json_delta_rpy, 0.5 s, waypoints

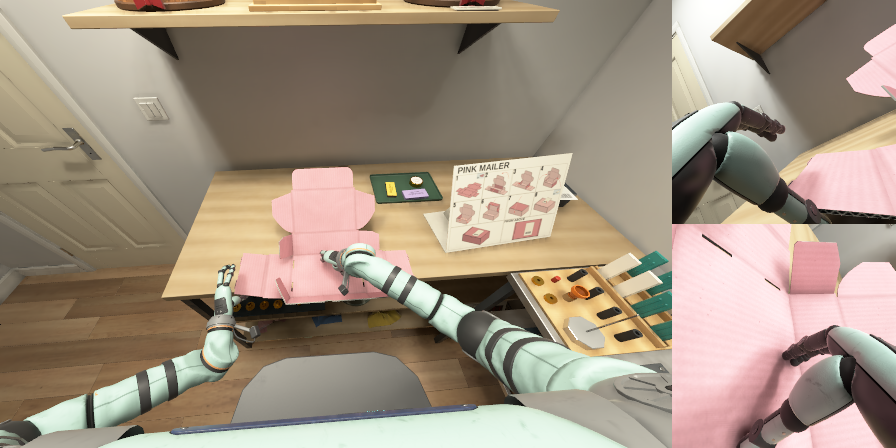R 443 -21 12, 16 -10 -98, 67 74 3, 81, tips 12 -10 103, 17 85 105, 4 88 106. L 383 265 63, 81 -8 -58, -58 -30 -76, 81, tips 12 12 103, 18 -88 105, 4 -90 106. Base. Head -4 49. Camera 70 -4 677, 64 -4 -76, -6 -100 0

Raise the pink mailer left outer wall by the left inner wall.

{"right": {"position": {"x": -0.1, "y": -1.3, "z": -9.8}, "rotation": {"roll": -0.1, "pitch": 0.2, "yaw": 0.0}, "grip": 0.85, "thumb": {"thumb_x": 5.1, "thumb_y": 16.1, "thumb_z": 3.7}, "index": {"index_x": 0.6, "index_y": -10.1, "index_z": 1.9}, "middle": {"middle_x": -0.5, "middle_y": 1.0, "middle_z": -0.1}}, "left": {"position": {"x": 19.0, "y": -22.3, "z": 45.6}, "rotation": {"roll": -11.1, "pitch": 13.8, "yaw": -9.2}, "grip": 0.93, "thumb": {"thumb_x": 0.9, "thumb_y": -3.3, "thumb_z": 0.7}, "index": {"index_x": 0.2, "index_y": -1.5, "index_z": -0.5}, "middle": {"middle_x": 0.0, "middle_y": 0.8, "middle_z": 0.1}}, "base": {"forward": 0.0, "left": 0.1, "turn_left": 0.0}, "head": {"pan": 0.2, "tilt": 0.0}}
